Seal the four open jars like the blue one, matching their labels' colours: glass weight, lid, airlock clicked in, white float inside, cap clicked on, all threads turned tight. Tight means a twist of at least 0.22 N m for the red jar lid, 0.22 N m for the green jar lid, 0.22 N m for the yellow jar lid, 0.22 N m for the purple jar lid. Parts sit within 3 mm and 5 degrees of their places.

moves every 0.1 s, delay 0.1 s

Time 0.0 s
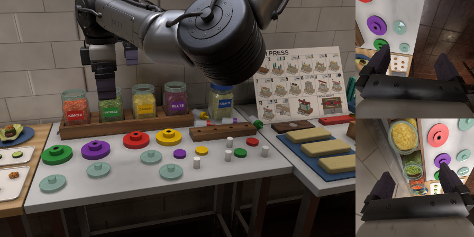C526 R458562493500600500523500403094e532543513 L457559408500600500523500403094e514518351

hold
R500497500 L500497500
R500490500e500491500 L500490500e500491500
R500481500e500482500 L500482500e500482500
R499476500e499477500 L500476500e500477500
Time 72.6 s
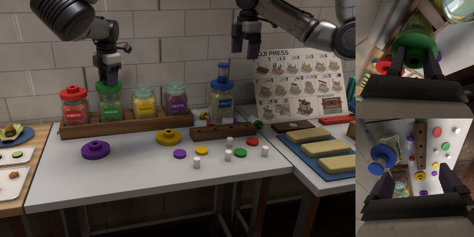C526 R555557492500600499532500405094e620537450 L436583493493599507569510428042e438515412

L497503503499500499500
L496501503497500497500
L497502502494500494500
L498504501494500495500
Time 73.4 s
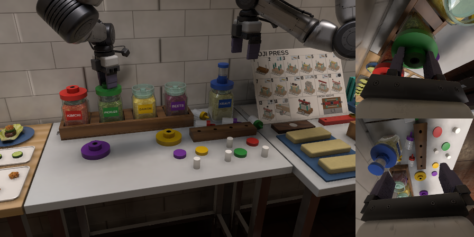C526 R555557492500600499532500405094e620537450 L435586495501600500569499428041e438516417

L500503498500519501500e494493502
L500503498500539501500
L500503498500551501500
L500503498500556501500
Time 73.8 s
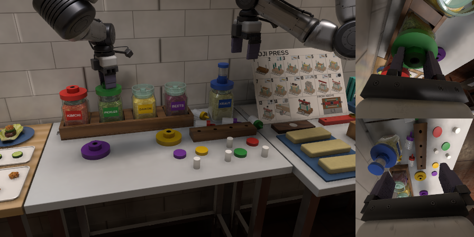C526 R555557492500600499532500405094e621537450 L435586495500600500540500408041e435512418

L500503498500558501500
L500503498500558500500
L500503498500558500500
L500503498501559500500
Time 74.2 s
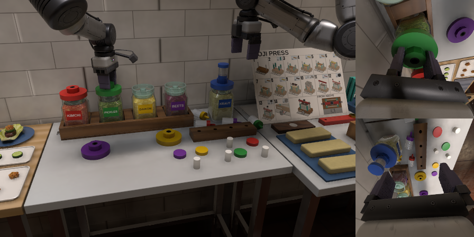C526 R555557492500600499532500405094e621537450 L435586495500600500459500409041e430507420

L500503498501559500500e490488505
L500503498500559500500
L500503498500559500500
L500503498500559500500
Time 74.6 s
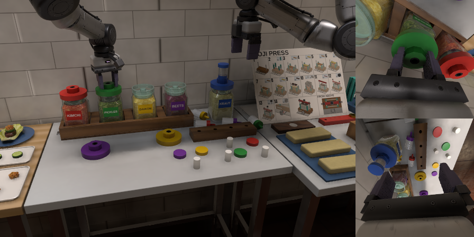C526 R555557492500600499532500405094e620537450 L435586495500600500404500471041e427503422

L500503498500558500500
L500503498500558500500
L500503498500559500500
L500502498500559500500
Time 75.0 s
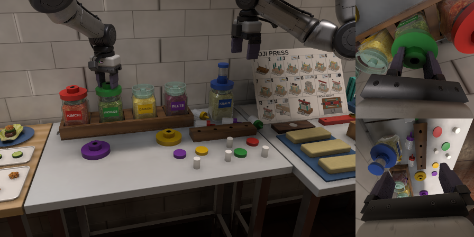C526 R555557492500600499532500405094e620537450 L435587495500600500415500552041e424499424

L499502498500558500500e494490508
L499502498500559500500
L500502499500559500500
L500502499500559501500
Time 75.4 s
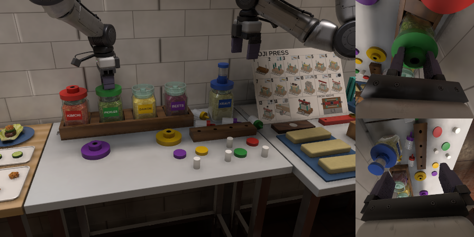C526 R555557492500600499532500405094e620537450 L435587495501600500483500599041e422496427

L500502499500558501500
L500502499500554500500
L500502499500535500500
L500502499500514500500
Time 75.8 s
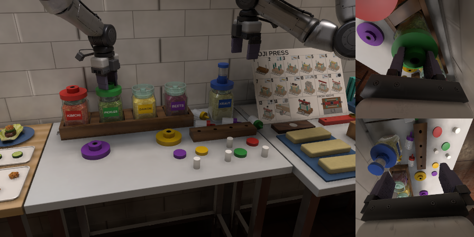C526 R555557492500600499532500405094e620537450 L435587495500600500557500582041e421493430

hold
hold
L500500500
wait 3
L500500500500500500513
hold
hold
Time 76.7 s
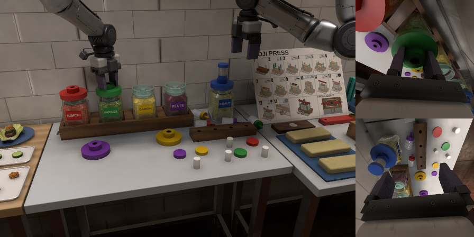C526 R555557492500600499532500405094e620537450 L435587495500600500562500579041e421493430

hold
hold
hold
L500500500500499500500
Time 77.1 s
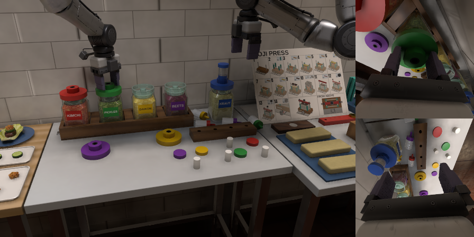C526 R555557492500600499532500405094e620537450 L435587495500600500562500579054e421493430

L500501499500486500500
L500502499500468500500
L500502499500455500500
L500500499500449500500
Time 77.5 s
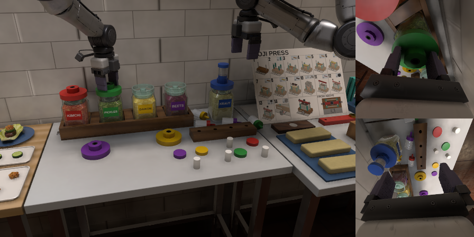C526 R555557492500600499532500405094e620537450 L435587494500600500526500596054e422495428

L500500499500446500500
L499500499500445500500
L500500500500445500500
L500500500500445500500
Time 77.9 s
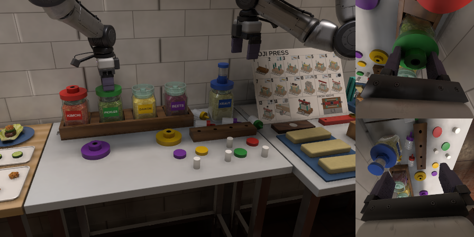C526 R555557492500600499532500405094e620537450 L435587494500600500449500586054e424498425

L501500500500445500500
L500500500500445500500e504506496
L500500500500445500500
L500500500500445500500
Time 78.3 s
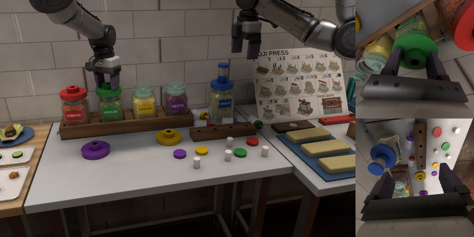C526 R555557492500600499532500405094e620537450 L435587494500600501403500523054e426501423

L501501500500445500500
L501501500500445500500
L500500500500445500500
L500500500500446500500e506508496
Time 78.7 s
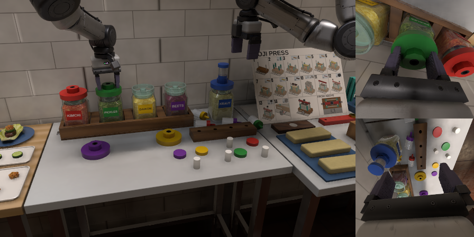C526 R555557492500600499532500405094e620537450 L435587494500600500416500446054e429506421

L500500500500463500500
L500500500500484500500
hold
hold
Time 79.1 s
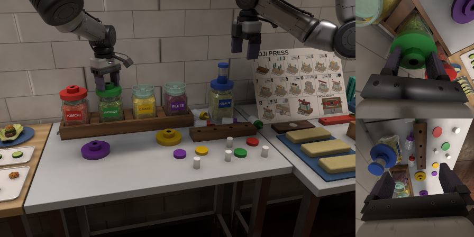C526 R555557492500600499532500405094e620537450 L435587494500600500439500421054e430507420

L500500500500501500479
hold
hold
hold
hold
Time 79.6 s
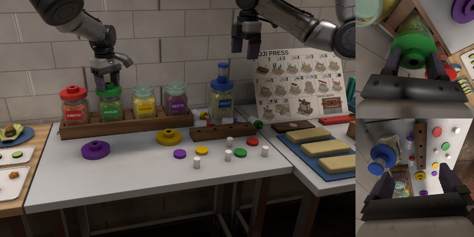C526 R555557492500600499532500405094e620537450 L435587494500600500438500422050e430507420

hold
hold
hold
L499500499500501500500
L499500499500514500500
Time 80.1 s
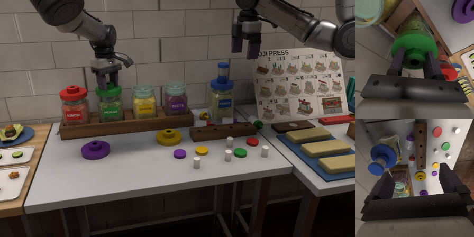C526 R555557492500600499532500405094e620537450 L435587494500600500438500422041e430507420

L499500499500532500500
L499500499500545500500
L499500499500552500500
L499500499500555500500
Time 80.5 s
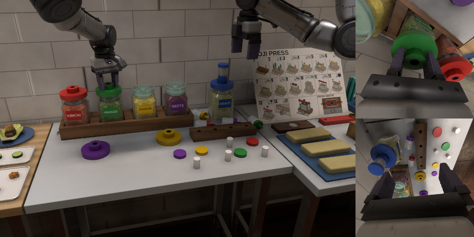C526 R555557492500600499532500405094e620537450 L435587494500600500408500460041e428504422

L499500500500555500500
L499500500500555500500
L500500500500555500500
L500500500500555500500
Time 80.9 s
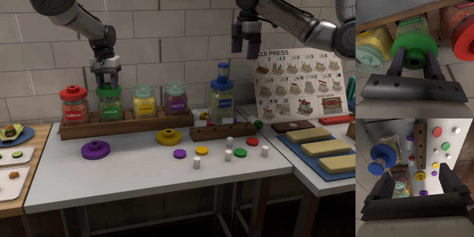C526 R555557492500600499532500405094e620537450 L435588494500600500408500539041e425501424

L500499500500555500500e493489507
L500499500500555500500
L501499500500555500500
L501499499500555500500
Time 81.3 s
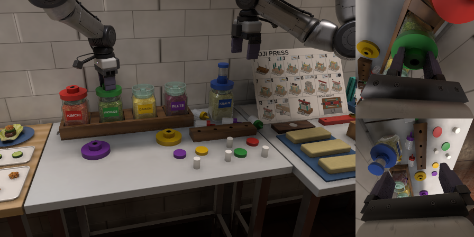C526 R555557492500600499532500405094e620537450 L435588494500600500464500593041e423497427

L501499499500555500500
L500499499500555500500
L499499500500554500500
L499499500500537500500
